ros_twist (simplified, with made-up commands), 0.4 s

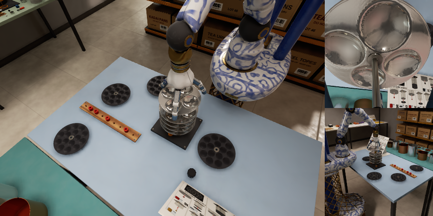R 425 -121 1004, 1 8 -100, 24 97 8, 142, tips 0 -94 140, 81 46 140, -82 46 139. Base. Camera 798 46 1515, -48 -33 -82, -53 85 -3

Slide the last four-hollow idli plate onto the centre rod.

twist: {linear: {x: 0.000, y: 0.000, z: -0.001}, angular: {x: 0.00, y: 0.00, z: 0.00}}
gripper: {position: 0.142}
thumb: {thumb_x: 0.000, thumb_y: 0.000, thumb_z: 0.000}
index: {index_x: -0.012, index_y: -0.008, index_z: 0.007}
middle: {middle_x: 0.013, middle_y: -0.008, middle_z: 0.007}
cmd_vel: {linear: {x: 0.000, y: 0.000}, angular: {z: 0.000}}
